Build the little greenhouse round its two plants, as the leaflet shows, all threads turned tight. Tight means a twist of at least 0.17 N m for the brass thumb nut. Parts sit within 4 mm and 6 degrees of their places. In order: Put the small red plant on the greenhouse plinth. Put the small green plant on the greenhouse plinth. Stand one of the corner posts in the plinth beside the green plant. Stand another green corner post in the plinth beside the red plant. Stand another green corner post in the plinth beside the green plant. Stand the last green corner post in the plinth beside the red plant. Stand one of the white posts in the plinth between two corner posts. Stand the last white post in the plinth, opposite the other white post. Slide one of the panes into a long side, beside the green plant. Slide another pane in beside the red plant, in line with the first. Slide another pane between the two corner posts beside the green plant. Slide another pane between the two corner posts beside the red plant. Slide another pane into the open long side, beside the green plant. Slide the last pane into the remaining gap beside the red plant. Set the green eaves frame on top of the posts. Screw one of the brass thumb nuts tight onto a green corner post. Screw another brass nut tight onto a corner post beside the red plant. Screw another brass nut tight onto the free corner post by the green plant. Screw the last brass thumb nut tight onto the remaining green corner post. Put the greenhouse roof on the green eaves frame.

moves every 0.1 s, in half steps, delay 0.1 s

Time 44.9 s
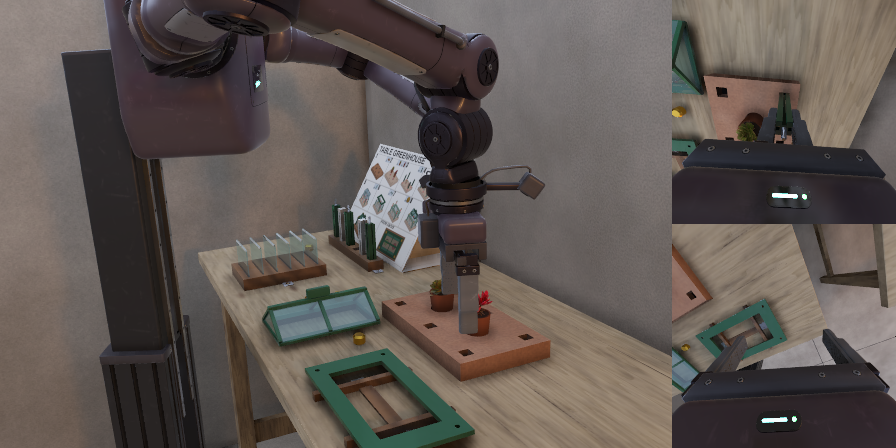C516 R536579432500600500501500400110e486481386 L558610568500600501593500537019e514502614

L498510501
L498510501
L498508501
L498508501
L498508501
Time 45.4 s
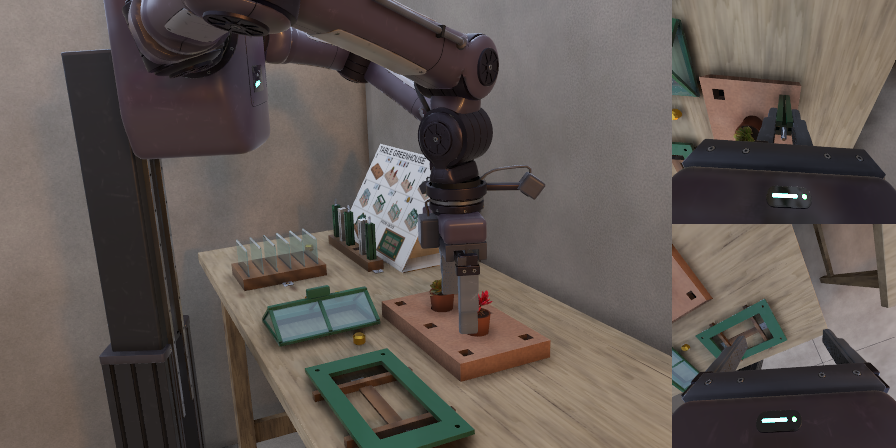C516 R537579432500600500501500400110e486481386 L558613568500600501593500537019e514504613

hold
hold
L496500502499500498516
hold
L498500501500500500500
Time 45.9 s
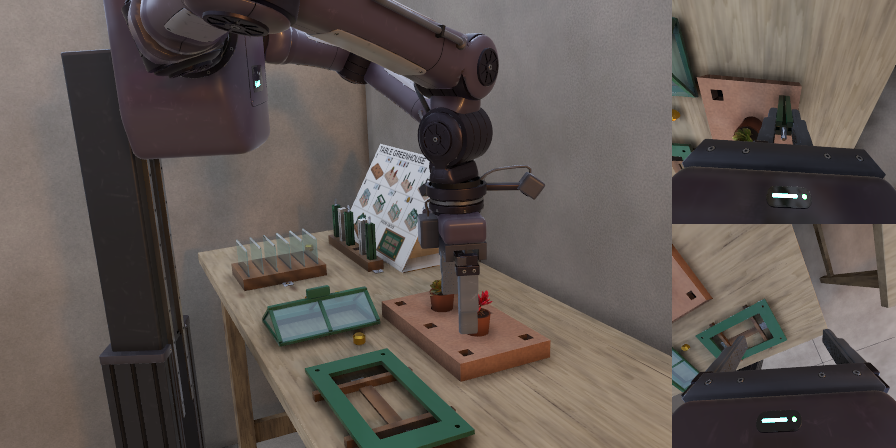C516 R537579432500600500501500400110e486481386 L558614568501600500593499537019e514504613

hold
hold
hold
hold
hold
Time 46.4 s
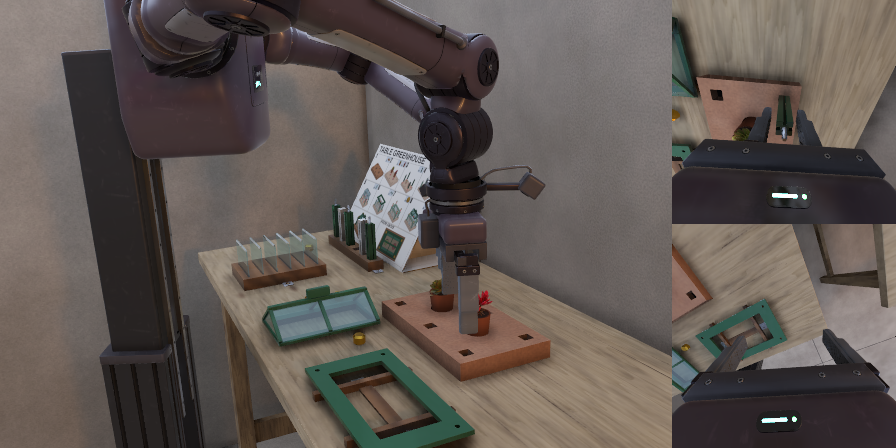C516 R537580432500600500501500400110e486481386 L558614568500600500593500537035e514504613

hold
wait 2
L498476501
L497450504
L493428512
L483420530e478456533
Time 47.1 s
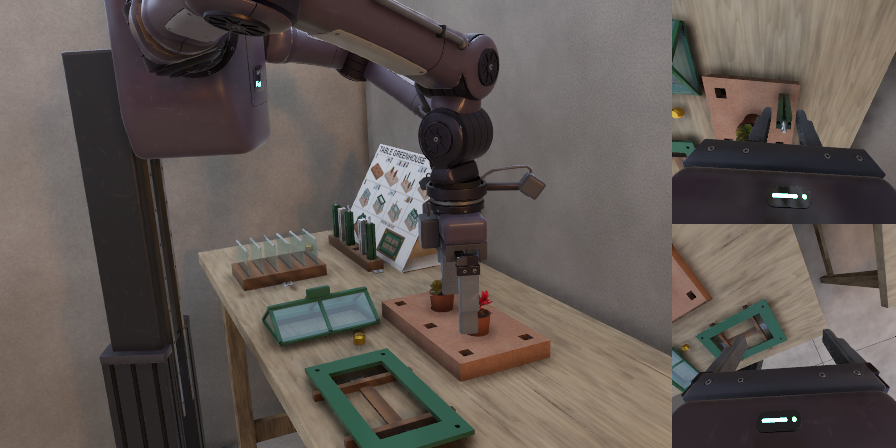C516 R537580432500600500501500400110e486481386 L557607569500600500593499537035e512500617

L469424561
L453436588
L439452601
L430468606
L425484604
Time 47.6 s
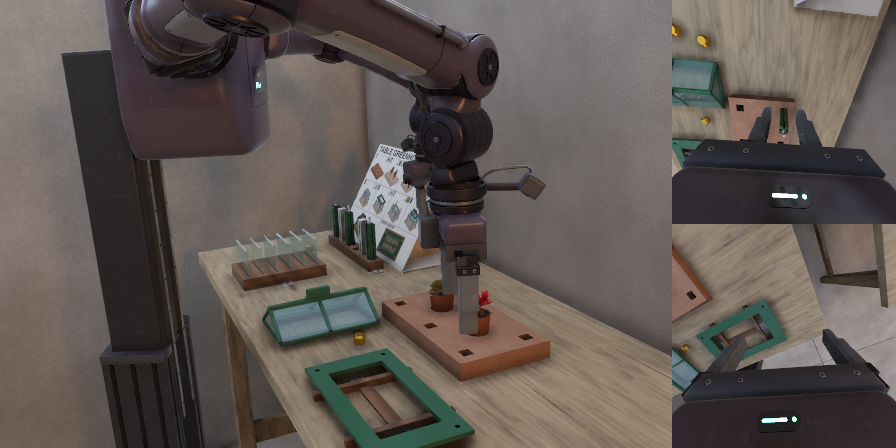C516 R536579432500600500501500400110e486482386 L546590589501600500593499537035e489492634

L422496603
L424508602
L430518604
L437530605
L445542603
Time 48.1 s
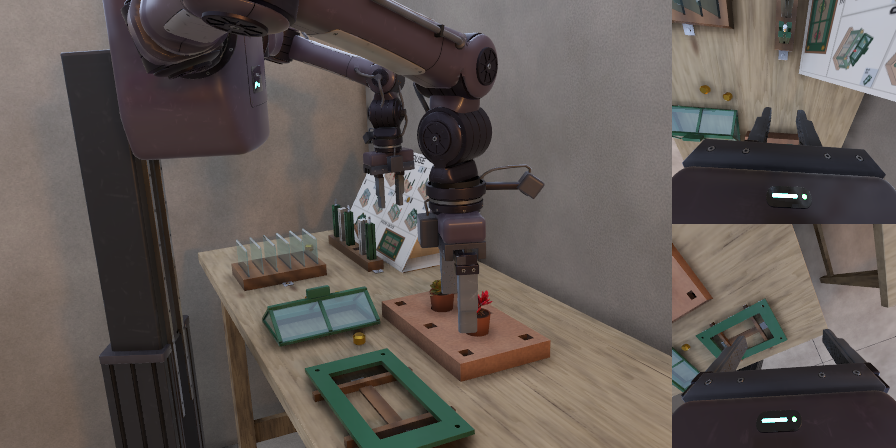C516 R536579432500600500501500400110e486482386 L526591619500600500593500537035e460491641

L457556591
L467566575
L483566543
L493558514
L497548499
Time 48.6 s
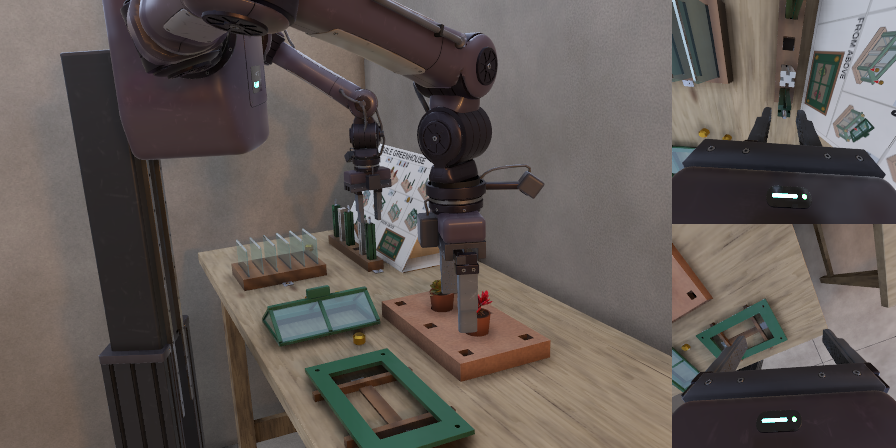C516 R536579432500600500501500400110e487482386 L518608638500600500593500537035e461491641

L498540496
L496522497
hold
L497498499
hold
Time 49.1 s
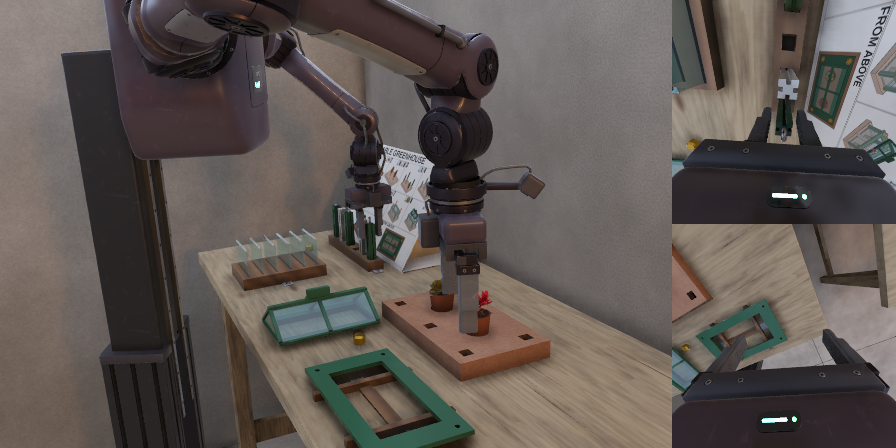C516 R537579432500600500501500400110e486482386 L517616638500600500593500537035e464493640

hold
hold
L500498496
hold
hold
hold
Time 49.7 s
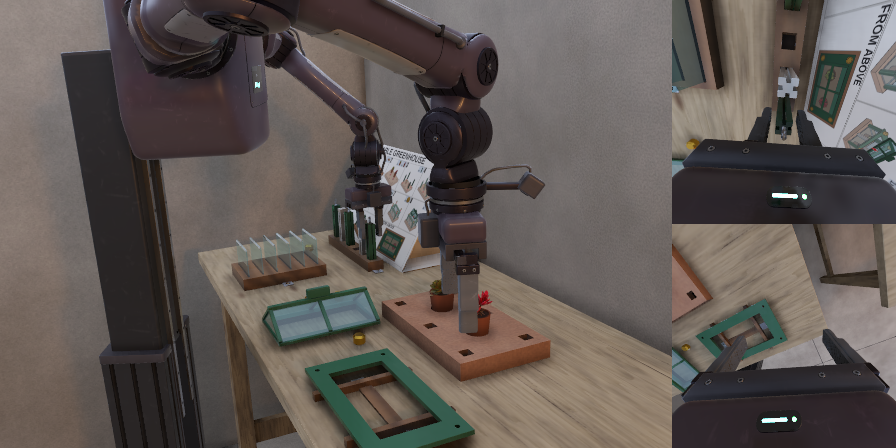C516 R537579432500600500501500400110e486482386 L518616638500600500593500537035e464493640

L497498499500500500464
hold
hold
hold
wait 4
L498476496
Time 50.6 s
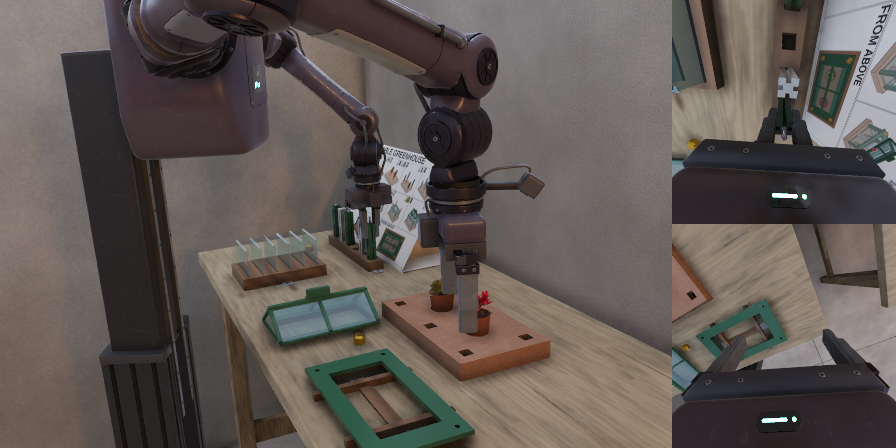C516 R537579432500600500501500400110e486482386 L518616638500600500593500537019e464493640

L500450496
L512434479
L531428457
L552434436
L568444419
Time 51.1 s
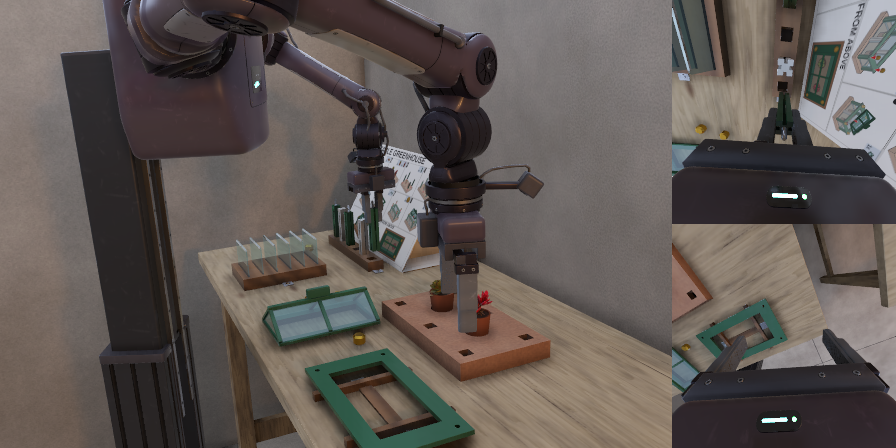C516 R536579432500600500501500400110e486482386 L522601632501600500593499537019e462491641

L577456411e582504492
L579468410e596500483
L581476409e605494475
L579482410e606498463
L581488409
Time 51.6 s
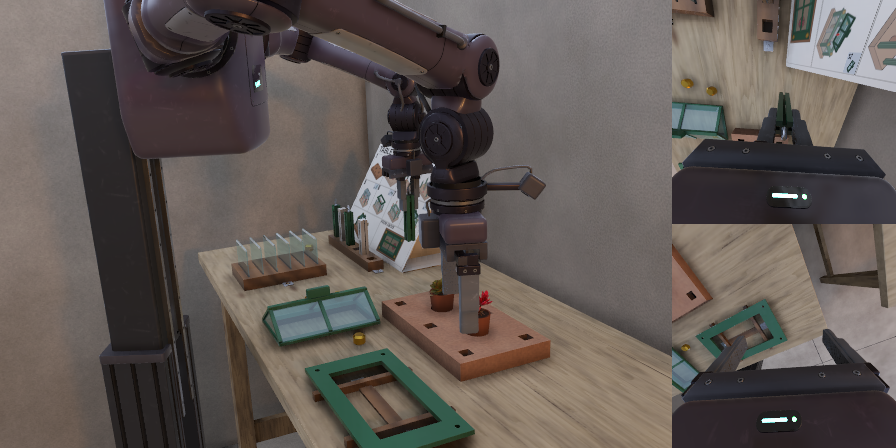C516 R537580432500600500501500400110e486482386 L545591607500600500593500537019e487491635

L577496404
L572502400
L566508396
L557512391
L549514388e575514416
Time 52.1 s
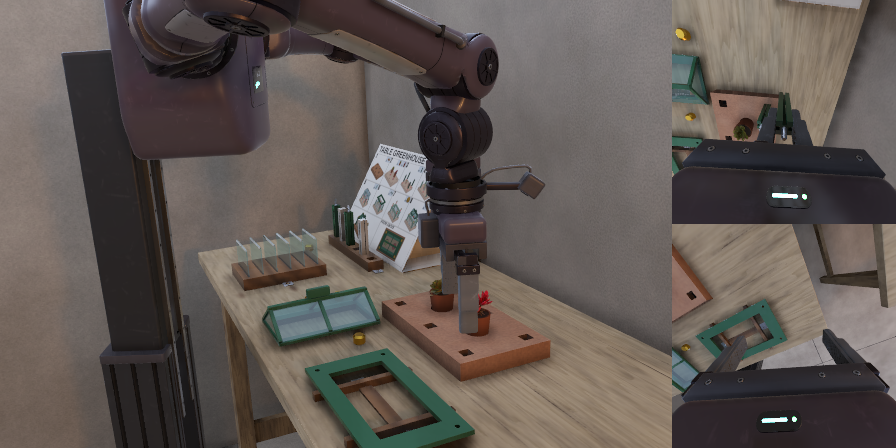C516 R537579432500600500501500400110e486482386 L566592580500600500593500537019e512494617

Re506496504 L539516386e571514407
L533518383e560518403
L526522382e552524398
L522524382e543526394
L520522382e532526390
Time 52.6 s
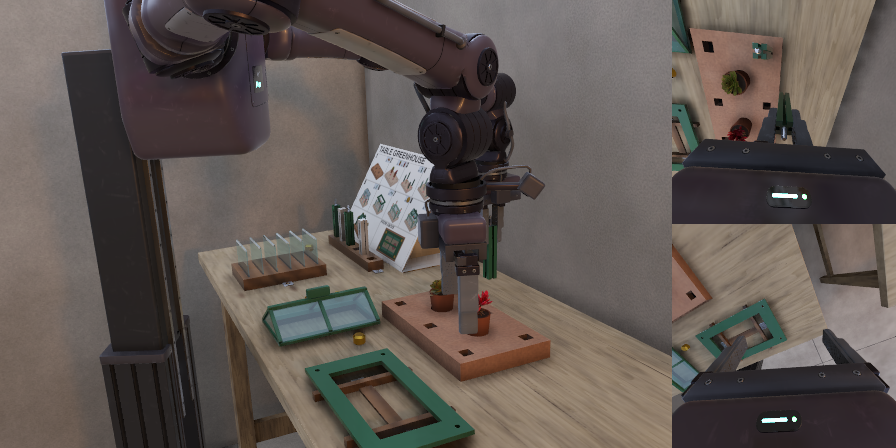C516 R536580432500600500501500400110e486481386 L576598547500600500593500537019e528499590

L515524382e522526383
L512524384e513526377
L509524392e502526373
L505518416
L501512446
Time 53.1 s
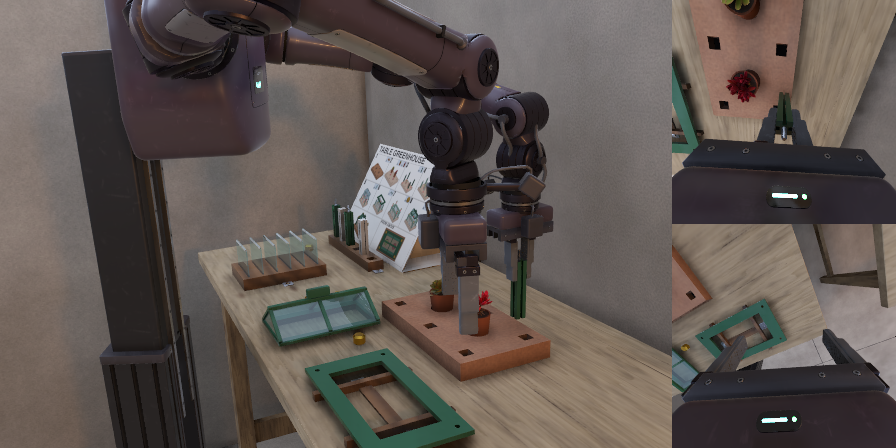C516 R537580432500600500501500400110e486481386 L580605515500600500593500537019e531506559

L500506476497498499500
hold
hold
hold
hold
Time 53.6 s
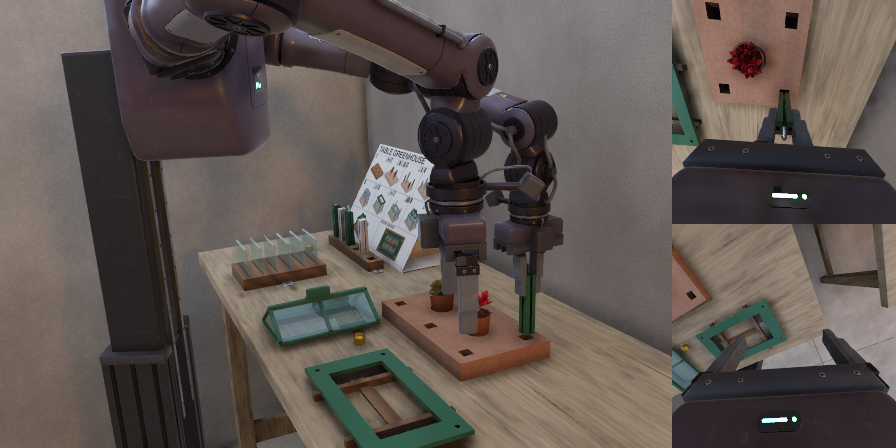C516 R537579432500600500501500400110e486481386 L581607510500600500593500538019e530507555

hold
L495496503
L494496505
hold
hold
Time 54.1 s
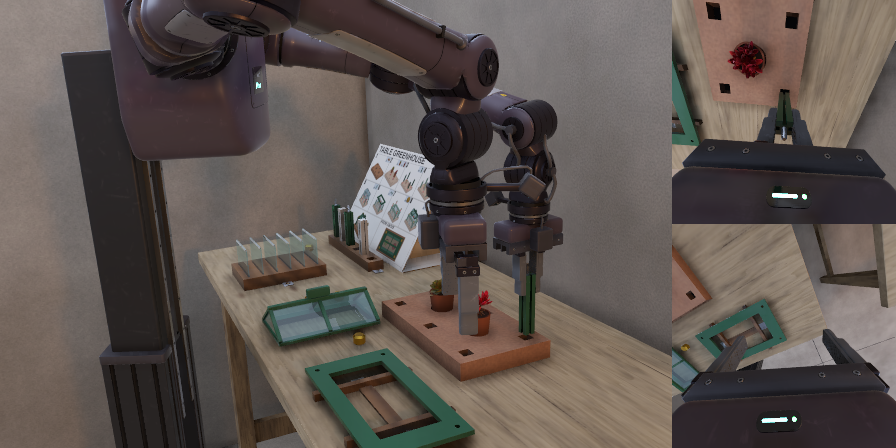C516 R536580432500600500501500400110e486481386 L581607509500600500593500537019e530507556

hold
hold
L495504503500502500500
L495510504
hold
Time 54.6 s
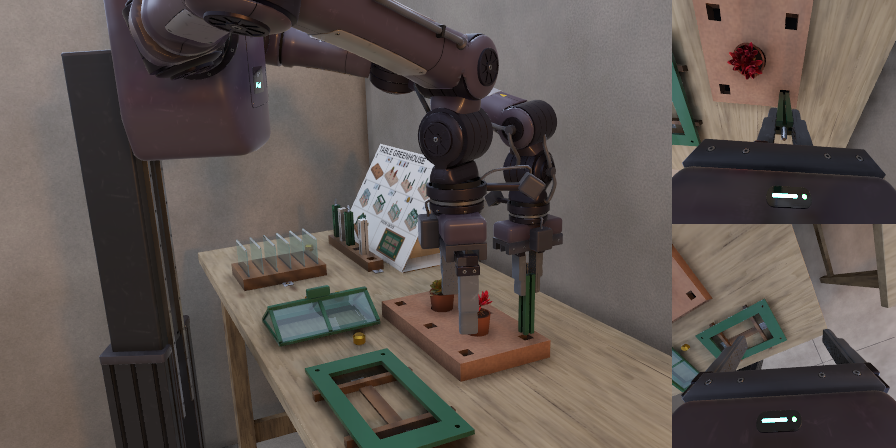C516 R537580432500600500501500400110e486481386 L580608510500600500593500537019e530508555

hold
hold
L496498502
hold
L496502502
L497506504
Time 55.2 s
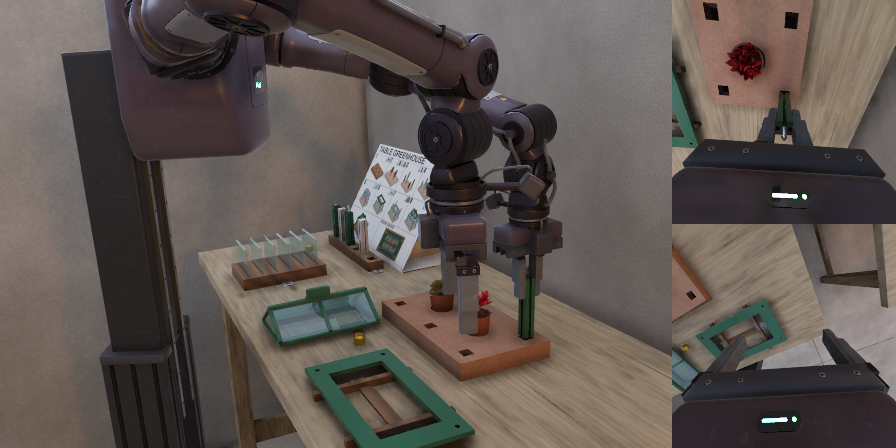C516 R537580432500600500501500400110e486481386 L581608509500600500593500537019e530508555

L495508504
L495508504
L497498504
L495498504
hold
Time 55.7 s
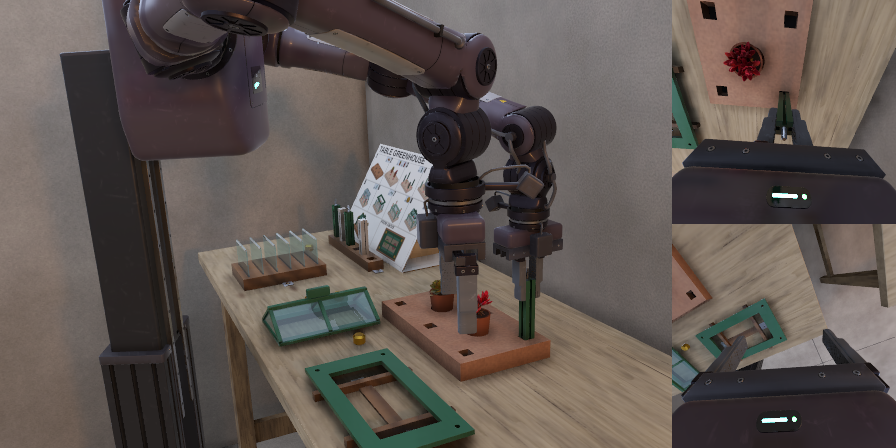C516 R536580432500600500501500400110e486481386 L581609510500600500593500537019e529509554

hold
hold
hold
L495486503
L497480504
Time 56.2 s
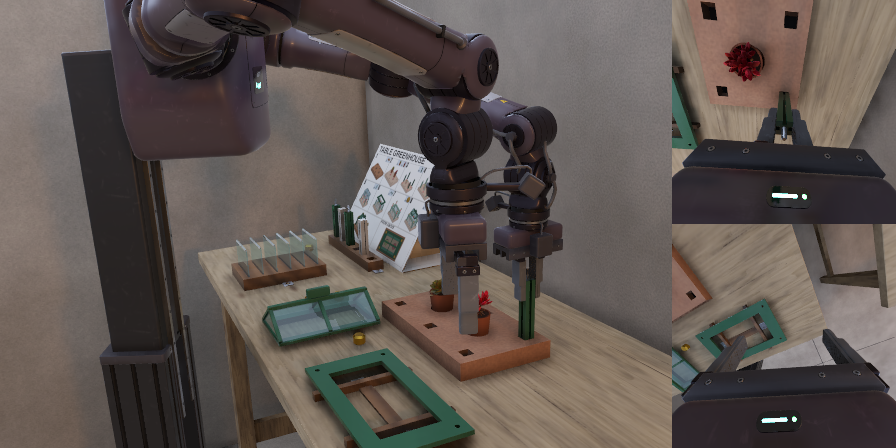C516 R536579432500600500501500400110e486481386 L581609510500600500593500537019e530508555

L497486504
hold
hold
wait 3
L496498506
hold
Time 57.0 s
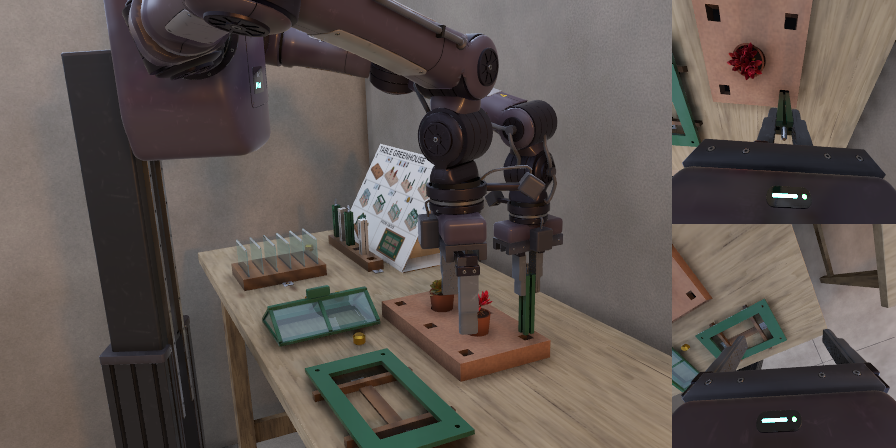C516 R536580432500600500501500400110e486481386 L581607510500600500593500537019e530507556

hold
hold
L495500503
L495504503
L495508503
L497510504
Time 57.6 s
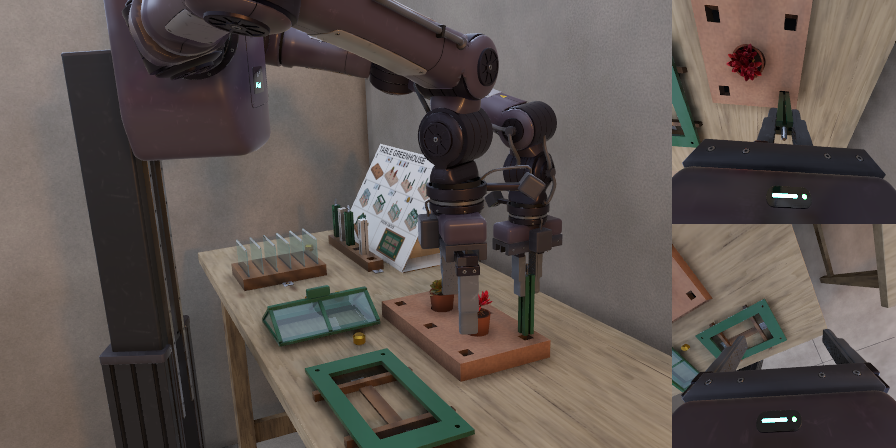C516 R537580432500600500501500400110e486481386 L581608510500600500593500537019e530508555

L497510504
L497508504
L495508503
L495508503
L495508503
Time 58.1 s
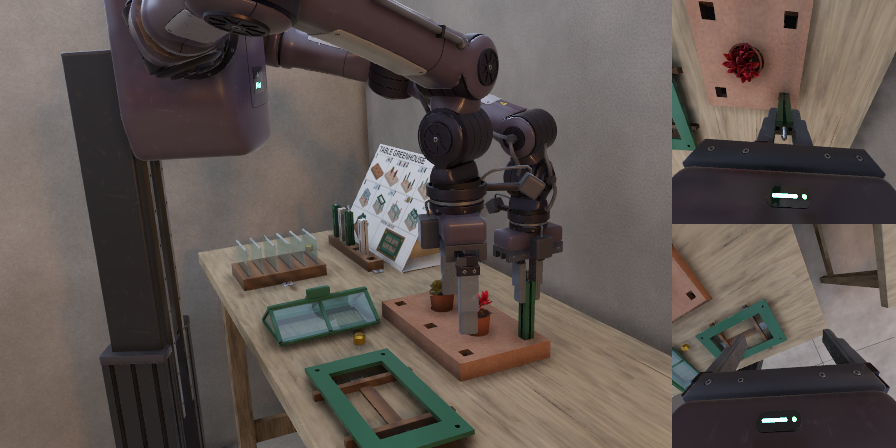C516 R537580432500600500501500400110e486481386 L581611510500600500593500537019e529510554

L497508504
L497508504
L495508503
L495508503
hold
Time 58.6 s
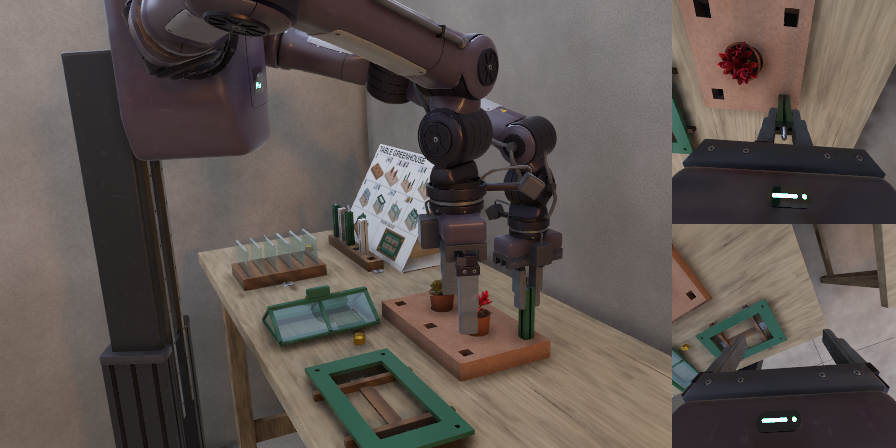C516 R537580432500600500501500400110e486481386 L581614510500600500593500537019e528512552

hold
L495498504500500500516
hold
hold
hold
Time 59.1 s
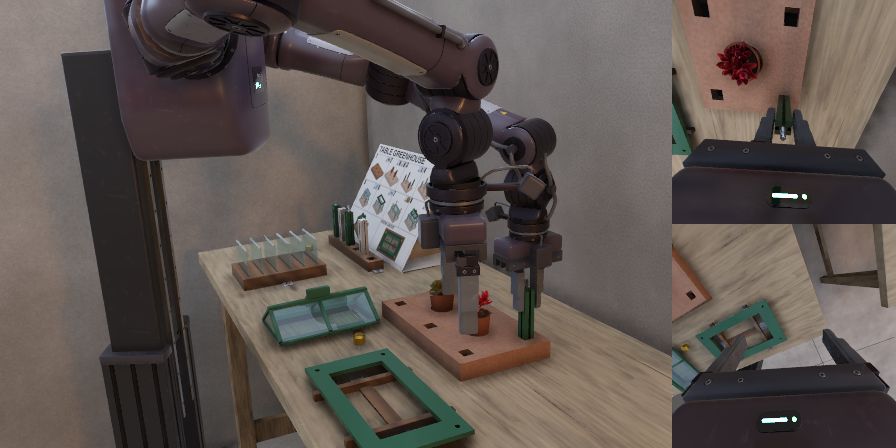C516 R537580432500600500501500400110e486481386 L581614510500600500593500537036e528512551

hold
L495498503
hold
hold
hold
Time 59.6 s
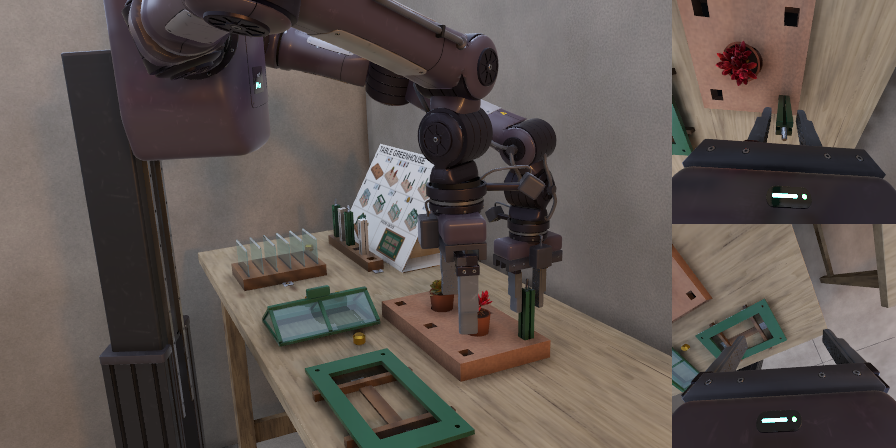C516 R536580432500600500501500400110e486481386 L581614510500600500593500537035e528512551

hold
hold
hold
L495474504
L494450505
L492438515
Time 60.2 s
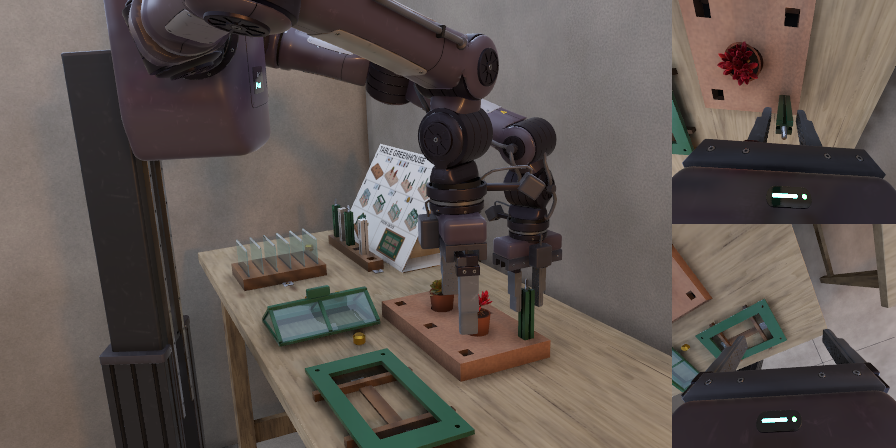C516 R537580432500600500501500400110e486481386 L581611510500600500593500537035e529509555

L483436530
L469442561
L456452589e499466615
L448462606
L444470611
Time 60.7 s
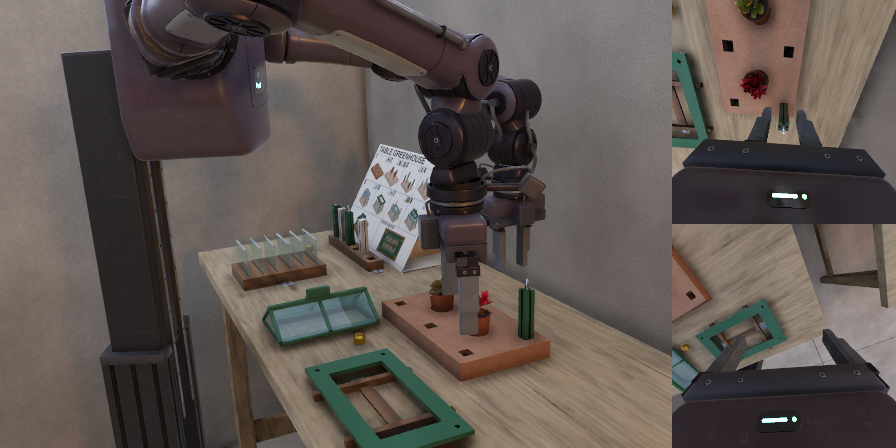C516 R537580432500600500501500400110e486481386 L575597522500600500593500537035e531501576

L442476611
L442482611
L444486611
L444488611e438484589
L445488612e429480584
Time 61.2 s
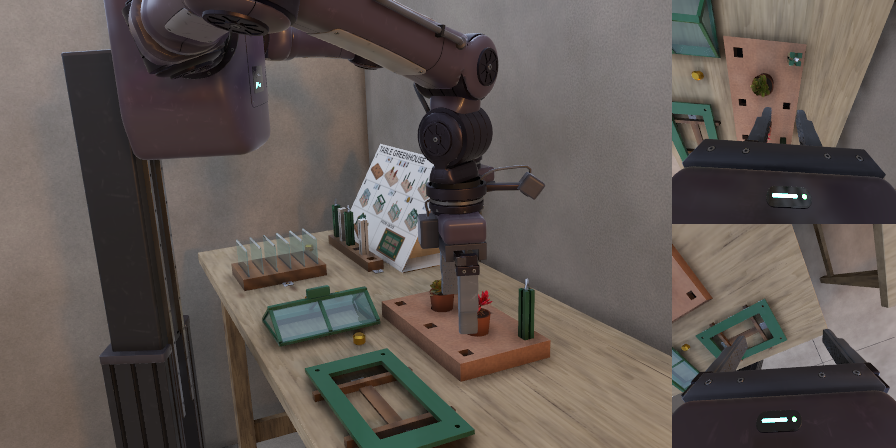C516 R536580432500600500501500400110e486481386 L560591553500600500593500537035e518496609

L445490612
L443492613
L445494612
L445496612
L445496612
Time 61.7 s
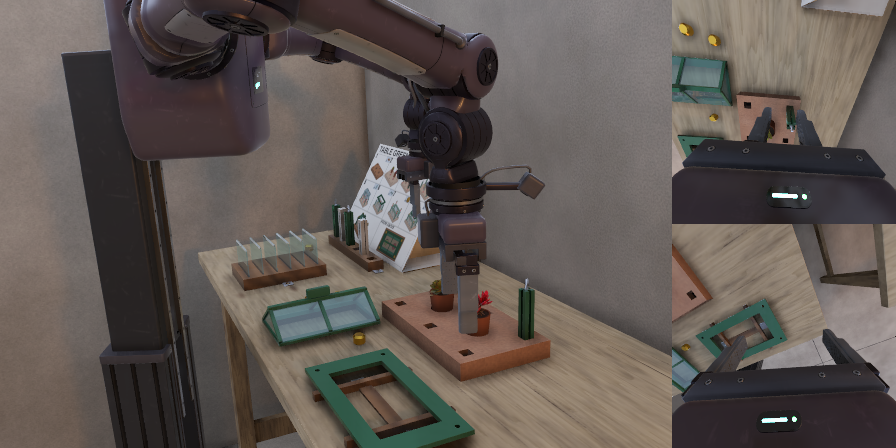C516 R536579432500600500501500400110e486481386 L544588587500600499593500537035e488492634

L444498611
L444498611
L446500611
L446502611
L446504610
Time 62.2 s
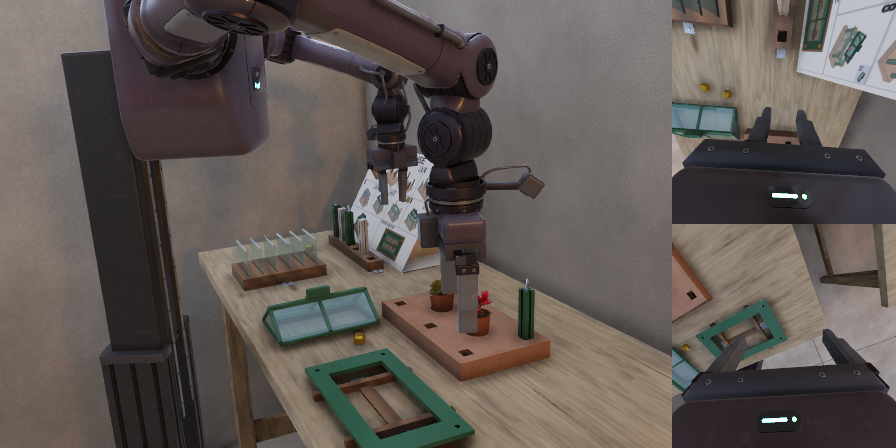C516 R536579432500600500501500400110e486481386 L529588619500600499593500537035e461491641

L446504610
Re505500502 L448506611e448502498
L448508611
L448510611502500499500
L446514610
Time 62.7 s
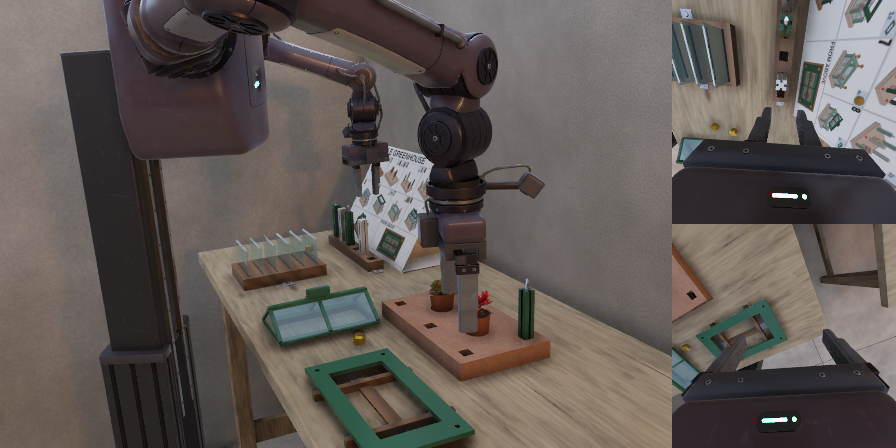C516 R536579432500600500501500400110e487481386 L516590647500600499593500537035e449490640

L449516608
L449520608
L451526607
L452532604
L459542590
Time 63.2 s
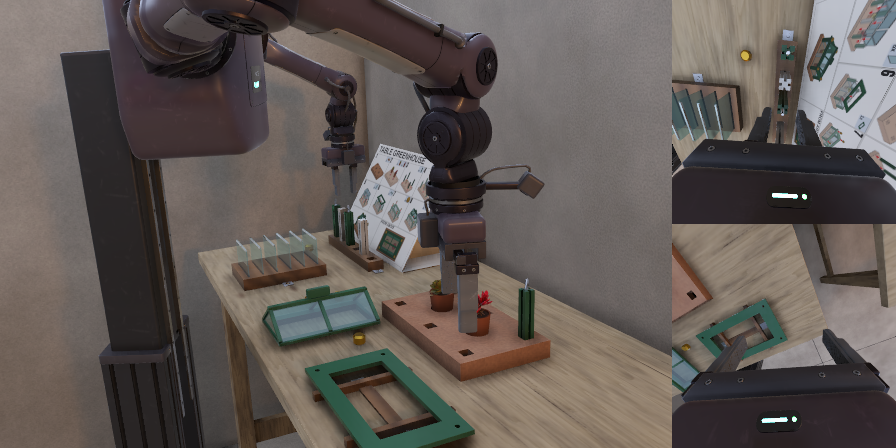C516 R536579432500600500501500400110e487481386 L501597681500600499593500537035e452490641

L467550571
L481552540
L494550511
L498546496
L497540495
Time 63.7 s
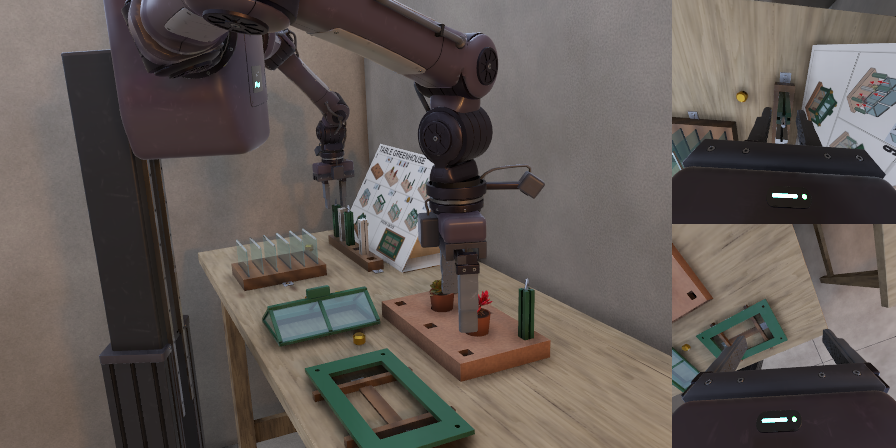C516 R537579432500600500501500400110e486481386 L495611695500600500593500536035e466495640

L496522497
hold
hold
hold
hold
hold
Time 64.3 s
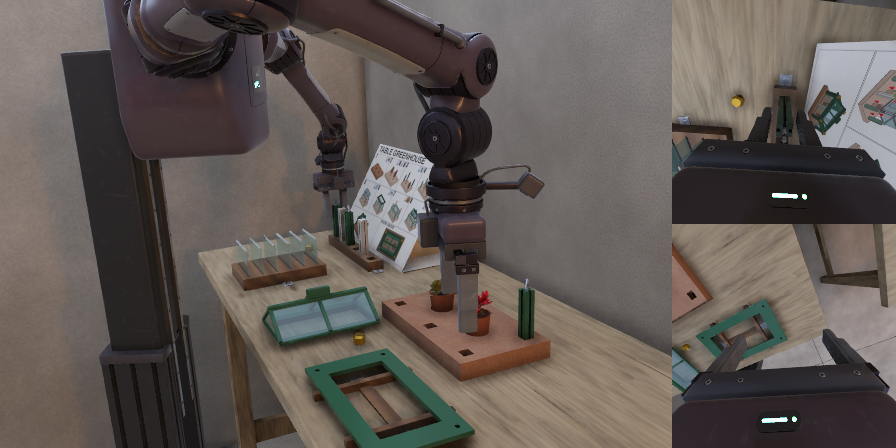C516 R536579432500600500501500400110e486481386 L495616694500600500593500537035e468496640

L498498496
L501498493
hold
L498496496
hold
hold
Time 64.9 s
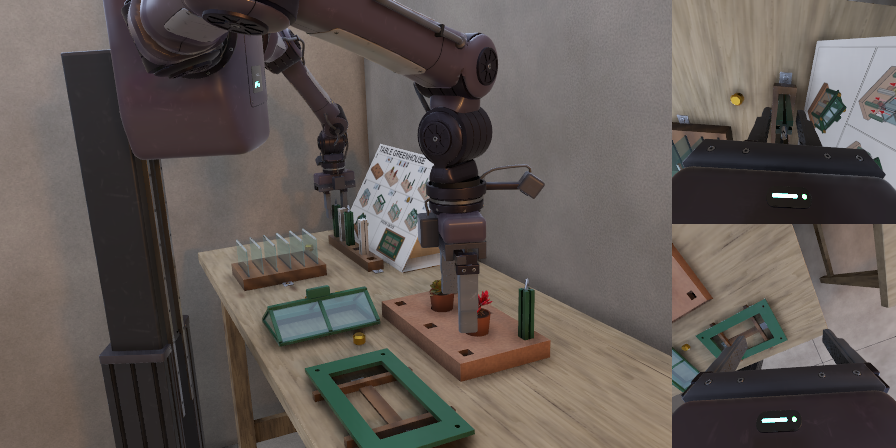C516 R537579432500600500501500400110e486481386 L495615694500600500593500537035e468496640

L497498499500500500464
hold
hold
hold
hold
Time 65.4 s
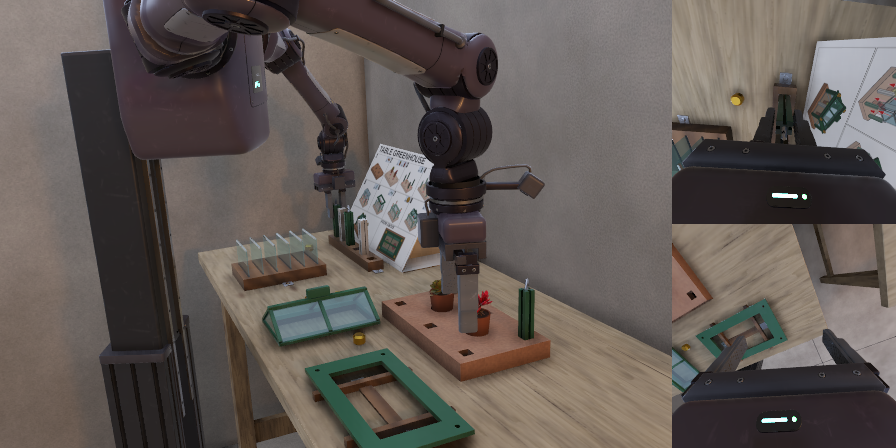C516 R537579432500600500501500400110e486481386 L495615694500600500593500537020e468496640

hold
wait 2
L499474498
L496450495
L481434483
L463428464
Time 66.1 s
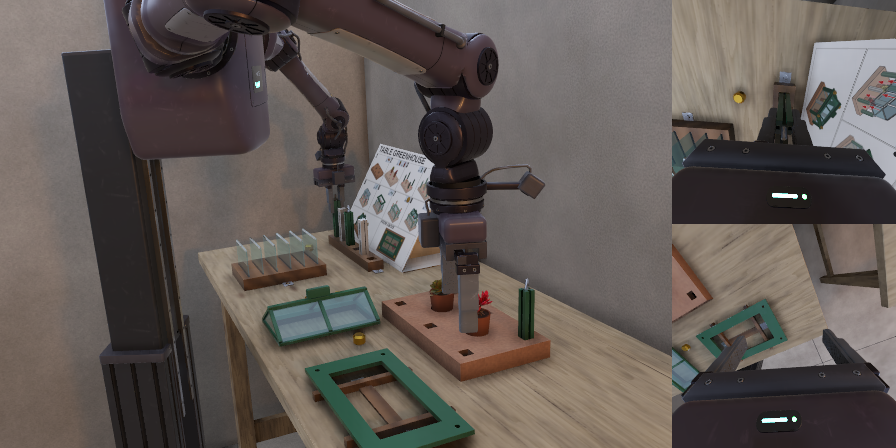C516 R537579432500600500501500400110e486481386 L495609693500600500593500537019e459492641

L453438434e395458492
L458454405
L483470389
L514482380
L539490380
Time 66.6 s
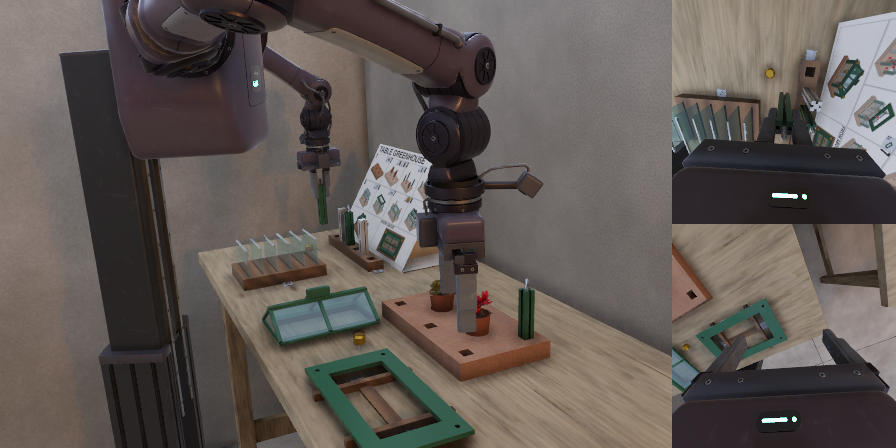C516 R536579432500600500501500400110e487481386 L487596671500600501593499537019e435482637

L551496383e503506501
L552498385e516514506
L552500385e527516510
L549502384
L547504385
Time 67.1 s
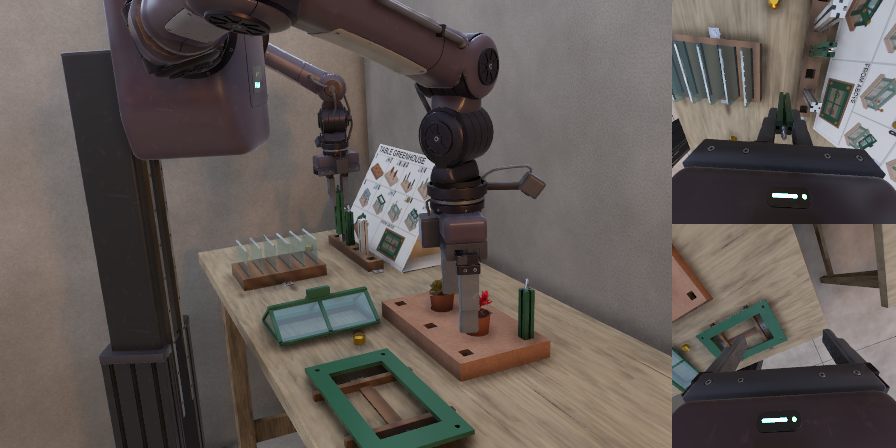C516 R537579432500600500501500400110e487481386 L500595642500600500593500537019e438485638

L547506383
L547508383
L542508383
L539508382
L537510381
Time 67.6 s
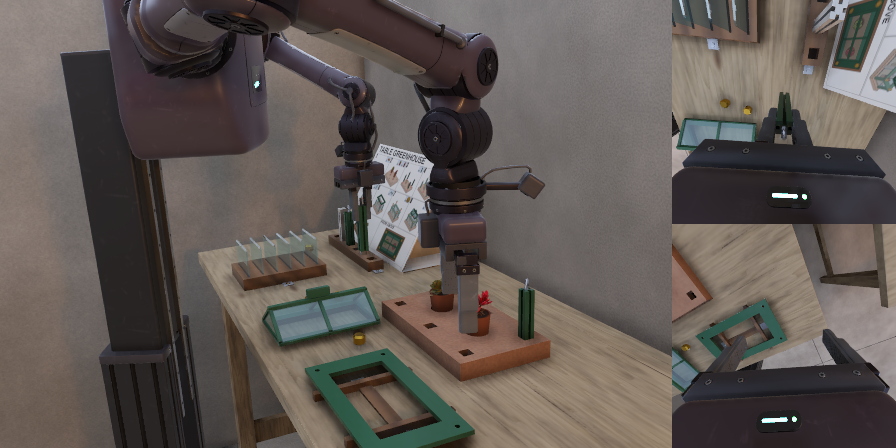C516 R537579432500600500501500400110e487481386 L513597609500600500593500537019e458490641

L534512380
L532514381e623532464
L532514381e625530450
L533516383
L528518390
